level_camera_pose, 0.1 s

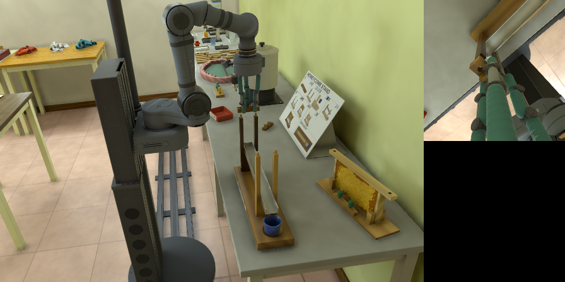R 101 543 1212, 0 100 -1, 11 -1 -99, 33. Base. Camera 865, -3 49 87, 100 7 0
R525636553500600499511499401033 B500500500

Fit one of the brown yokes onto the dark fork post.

R525636553500600499511499401025
